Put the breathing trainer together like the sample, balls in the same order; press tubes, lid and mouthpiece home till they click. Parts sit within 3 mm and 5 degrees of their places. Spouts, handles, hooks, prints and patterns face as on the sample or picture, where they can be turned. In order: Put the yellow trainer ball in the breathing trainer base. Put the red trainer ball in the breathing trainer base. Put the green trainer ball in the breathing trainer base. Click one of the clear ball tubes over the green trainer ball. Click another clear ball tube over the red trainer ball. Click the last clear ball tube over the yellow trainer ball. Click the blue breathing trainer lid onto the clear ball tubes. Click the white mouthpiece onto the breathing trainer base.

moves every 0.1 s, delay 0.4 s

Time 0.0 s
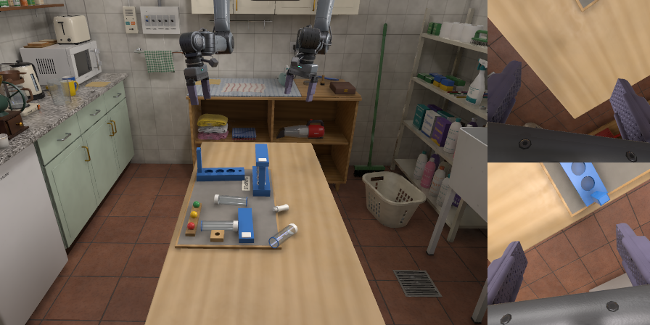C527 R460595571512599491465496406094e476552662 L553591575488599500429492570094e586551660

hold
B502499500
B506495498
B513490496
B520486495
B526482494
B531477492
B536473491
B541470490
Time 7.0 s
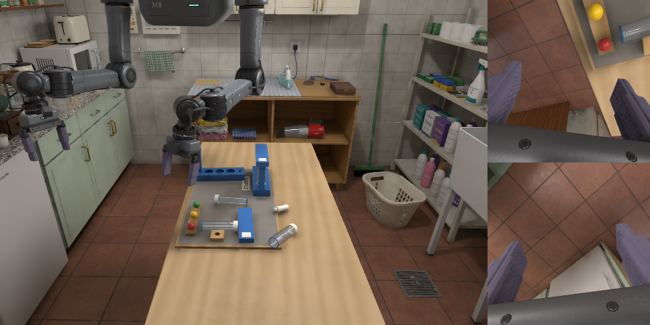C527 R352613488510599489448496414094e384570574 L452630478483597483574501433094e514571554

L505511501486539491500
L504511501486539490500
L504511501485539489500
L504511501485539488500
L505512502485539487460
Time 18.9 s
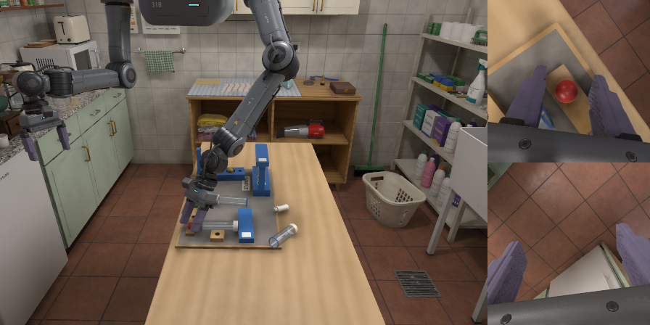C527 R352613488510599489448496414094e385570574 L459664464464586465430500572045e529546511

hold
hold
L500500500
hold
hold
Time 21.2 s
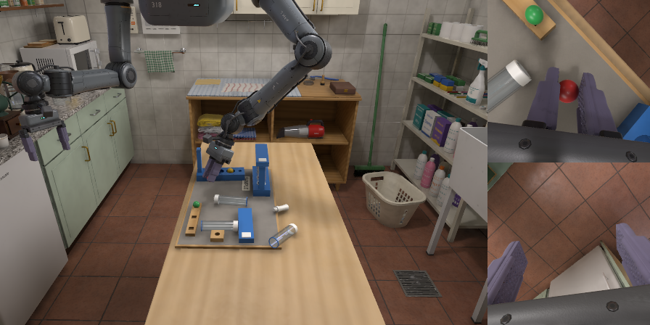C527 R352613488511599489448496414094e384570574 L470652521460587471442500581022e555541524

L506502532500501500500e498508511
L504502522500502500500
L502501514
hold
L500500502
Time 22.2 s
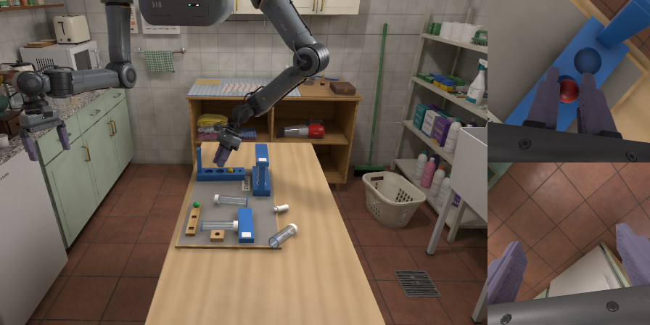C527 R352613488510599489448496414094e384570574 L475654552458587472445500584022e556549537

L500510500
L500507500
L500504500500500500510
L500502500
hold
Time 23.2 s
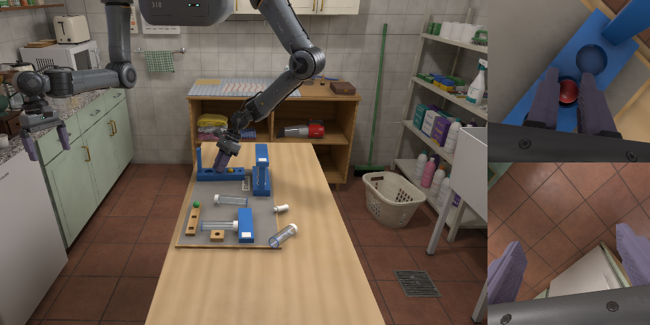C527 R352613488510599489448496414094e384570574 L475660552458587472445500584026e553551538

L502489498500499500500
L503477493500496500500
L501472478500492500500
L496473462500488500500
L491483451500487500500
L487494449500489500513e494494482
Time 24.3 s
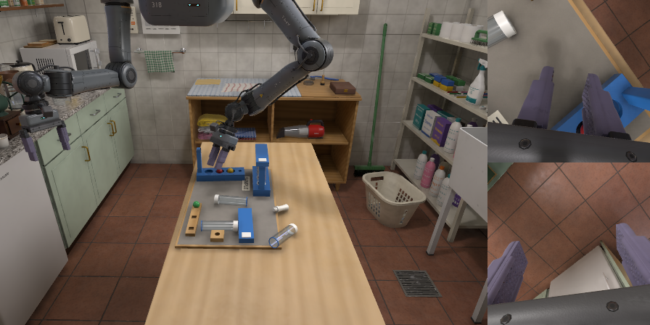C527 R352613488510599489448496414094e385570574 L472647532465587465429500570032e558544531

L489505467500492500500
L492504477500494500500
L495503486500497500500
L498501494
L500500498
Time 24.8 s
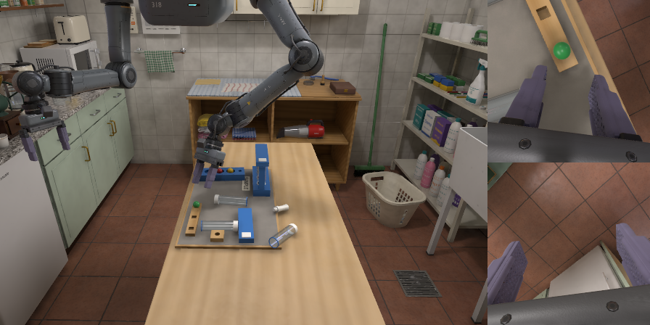C527 R352613488510599489448496414094e384570574 L464651504472587459417500556045e549546525

L500500500
hold
L500501500
L499508499
L497516497499499500500
L496520495
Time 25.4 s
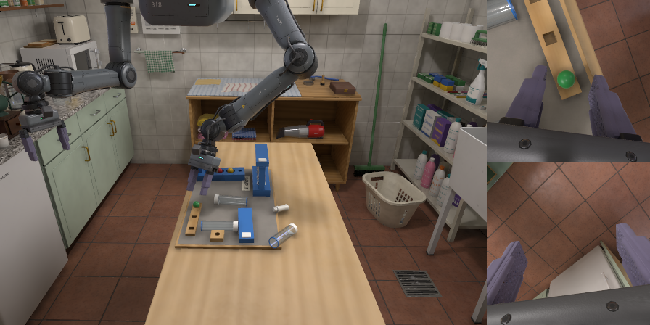C527 R352613488510599489448496414094e385570574 L461652496475587457414500551045e546548524

L497521495
L498517496
L499511498
hold
L500501500
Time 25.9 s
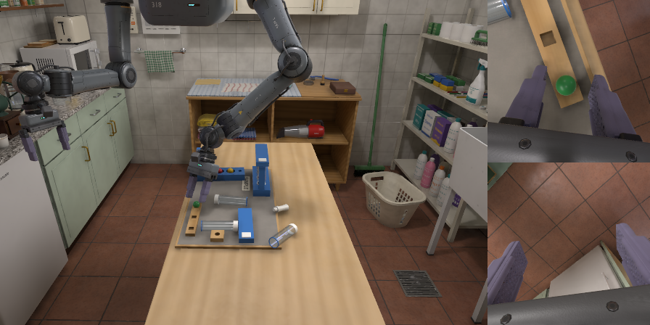C527 R352613488510599489448496414094e384570574 L460659495475586456414500550045e542551524

L500500500500500500473
L500500500
hold
hold
hold
hold
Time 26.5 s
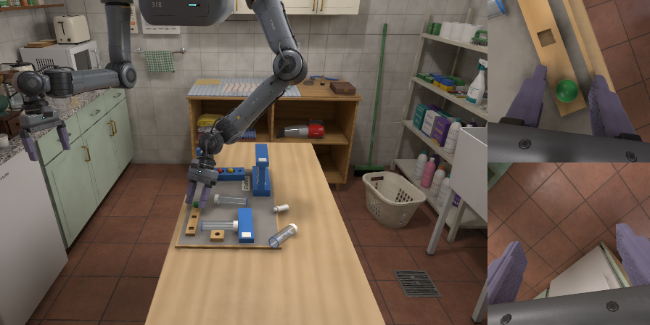C527 R352613488510599489448496414094e385570574 L460663494475586456414500550045e538553525

hold
hold
L501490503500502500500
L502479510501505500500
L505475524501513499500
L506477540501521499500
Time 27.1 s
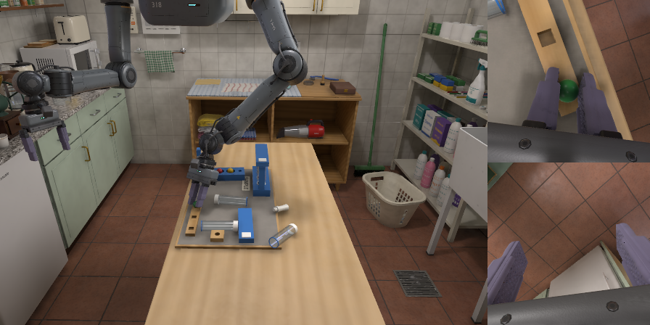C527 R352613488510599489448496414094e385570574 L460663494475586456414500550022e538553525

L507485549501525499500
L507494553501527499500
L506500554501527500500
L507503554501527500500
L506504555500527500500
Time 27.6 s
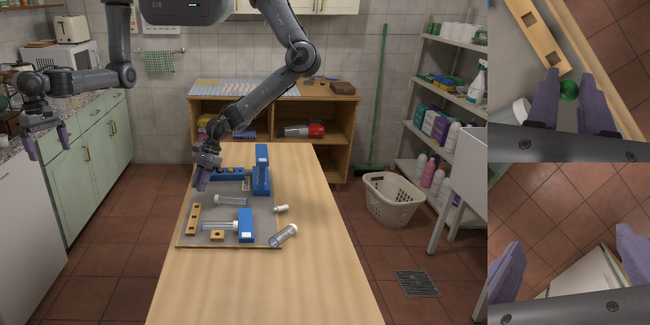C527 R352613488511599489448496414094e385570574 L462653507466587465428500570022e548546523

L504504553500525501500e499501500
L500503546500520502500
L497502535500515501500
L496502525500510501500
L496501516500506501500
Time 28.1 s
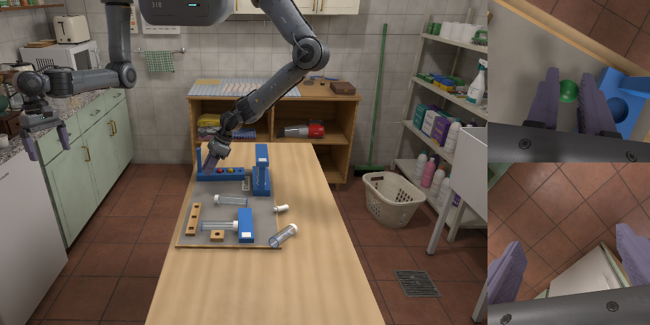C527 R352613488511599489448496414094e385570574 L465653538454588486472501596022e553543525

L498500507
L500500501
hold
hold
L500500500
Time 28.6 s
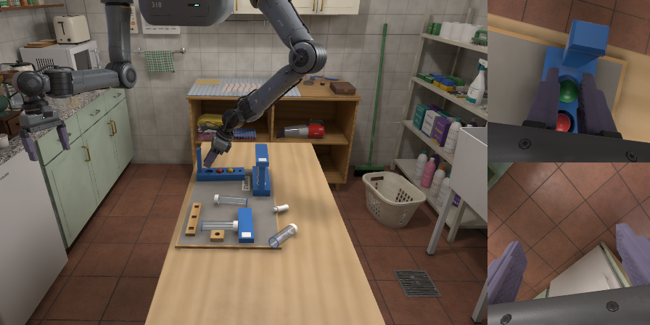C527 R352613488510599489448496414094e384570574 L464654553450587497494500600022e551545525

L500501500
L500505500501501500500
L499510500
L499511500
L500510501
L501508500
L500504500500500500510
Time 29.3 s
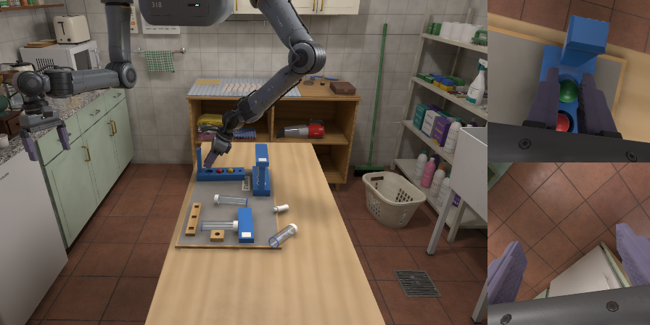C527 R352613488510599489448496414094e384570574 L464656553450587498495500600022e550546525

hold
hold
L500500500
hold
hold
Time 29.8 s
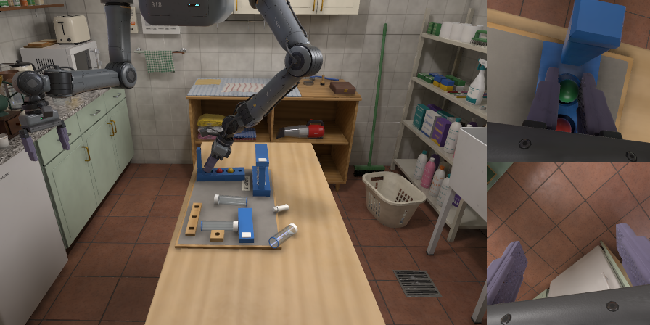C527 R352613488510599489448496414094e384570574 L464660553450587498495500600022e548548526

hold
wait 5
L502490500500499499500
L504478500500498498500
L507466499500495496500
L506457499500492494500
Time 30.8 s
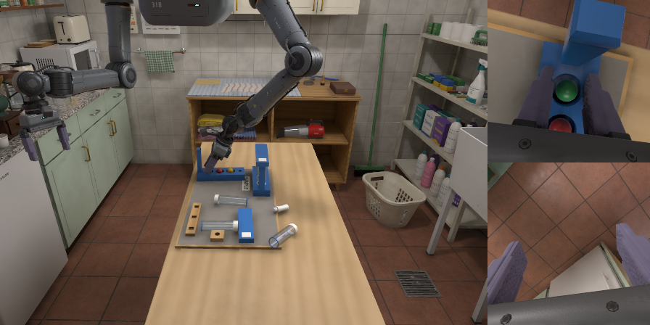C527 R352613488510599489448496414094e384570574 L464660553450587498495500600032e548548526

L505453500501490492500
L505453500502489491500e513484496
L504460499501490492500e508488496
L503469499501492494500
L502479500501494496500
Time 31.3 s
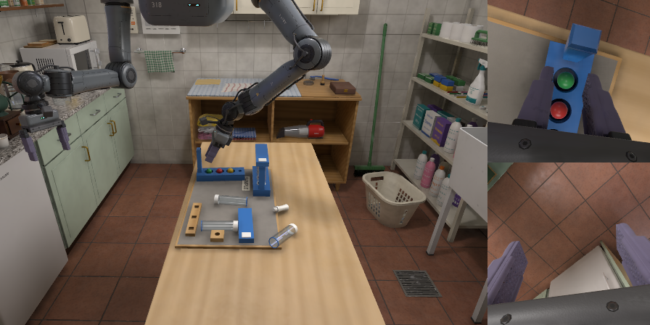C527 R352613488511599489448496414094e385570574 L466645553456589494487500599032e556542525

L501487500501496497500
L500494500
hold
hold
B501500500
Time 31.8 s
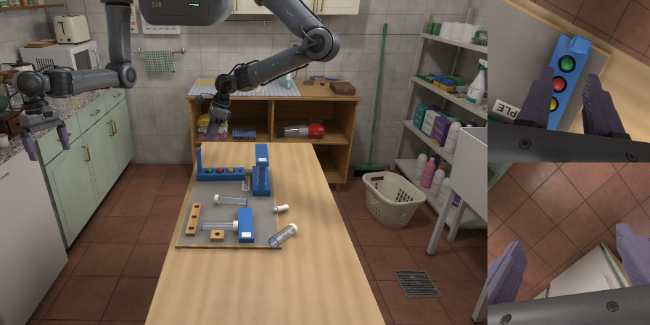C527 R352613488511599489448496414094e385570574 L468625553469595490471500596032e561536524

B509499501
B523498502
B538497503
B548496503
B551495503
B546495503
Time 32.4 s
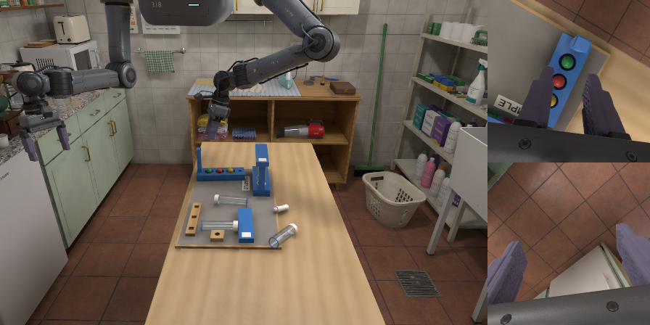C527 R351613486511599490449496414094e383570569 L468624551470595491469500595032e560535520

B535496503
B520498502
hold
hold
hold
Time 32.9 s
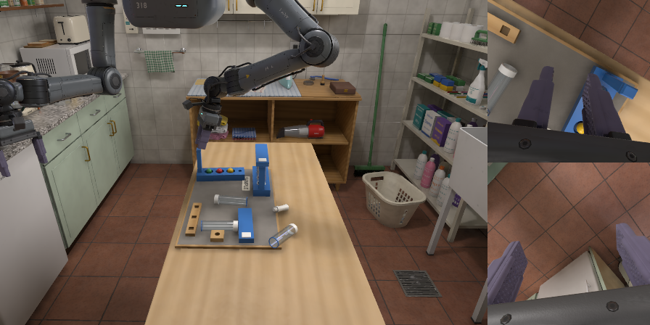C527 R346613461511599489449496414094e377570548 L461624527470595490468500595032e554535501

hold
hold
hold
L509504492501498498500
L519508483501496496500
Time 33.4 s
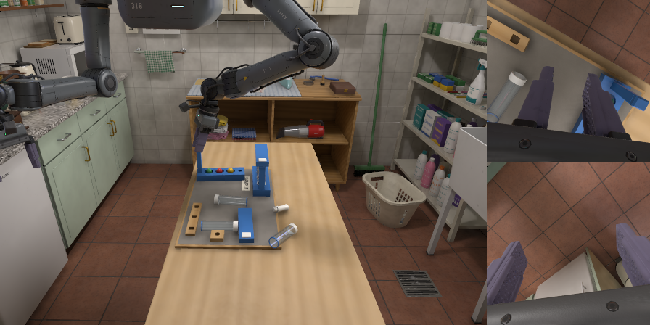C527 R345613457511599490450496414094e376570543 L460624523471595490468500595032e553535496

L529512474502494494500
L536516468504492493500
L540518464504491492500
L541517465504491491500
L540517466504491491500
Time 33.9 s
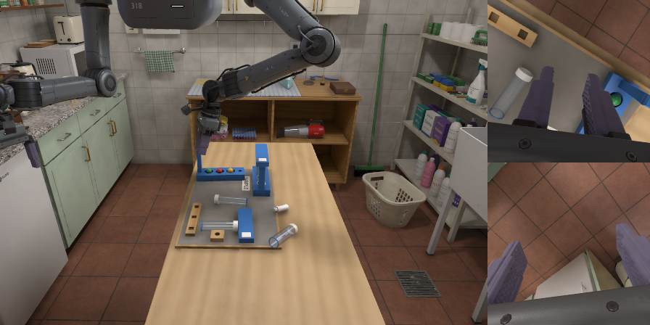C527 R345613457511599489450496414094e376570543 L464625520474596490465500594032e555533496

L539517465505491492500
L539517465505491492500
L539517466505491492524
L539517466505491493500e495496490
L539516466506491493500
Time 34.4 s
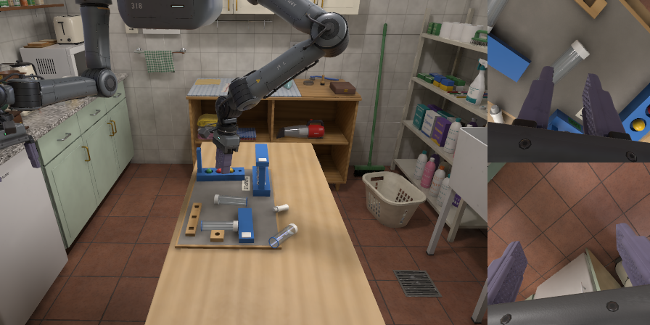C527 R345613457511599489450496414094e376570543 L486635501490599494450500587032e560525496

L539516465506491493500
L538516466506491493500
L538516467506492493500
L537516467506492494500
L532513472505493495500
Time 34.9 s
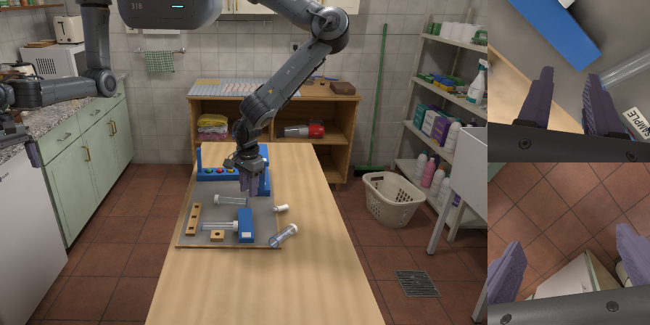C527 R345613457511599489450496414094e376570543 L508644481504600504435500576033e558523491

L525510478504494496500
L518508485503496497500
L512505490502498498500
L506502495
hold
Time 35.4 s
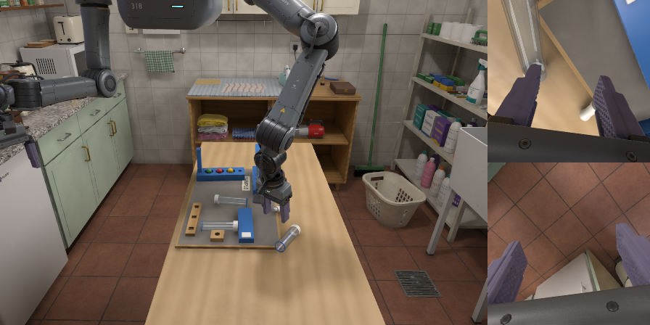C527 R345613457511599489450496414094e376570543 L528653464514597517424499565056e550527485

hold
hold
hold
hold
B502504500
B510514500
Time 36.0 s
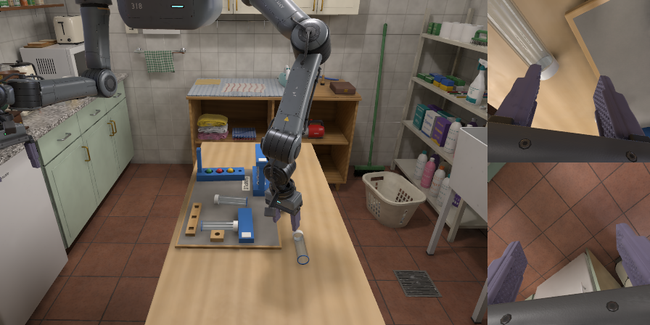C527 R345613457511599489450496414094e376570543 L534655459516596521421499562056e545529483

B519526500
B525534500
B525535500
B519527500
B510514500
hold
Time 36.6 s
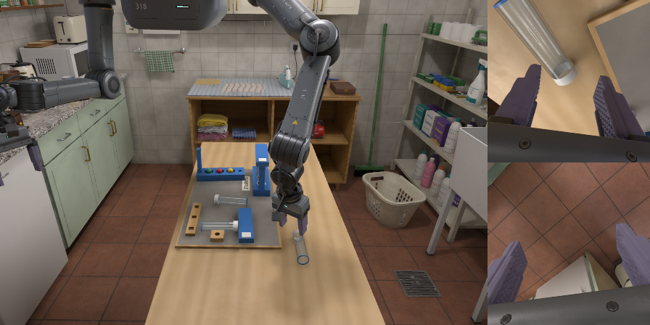C527 R351613450511599489450496414094e381570538 L541655452516596521421500562056e550529478

hold
hold
hold
hold
hold
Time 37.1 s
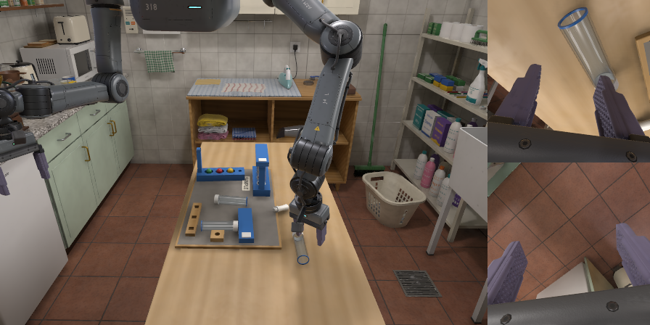C527 R360613441510599490450496414094e391570527 L549655443516596521421499562056e560529467

L498501503501492499500
L496502505503483498500
L493503508505474498500
L491503510506468497500
L492503510507470498500
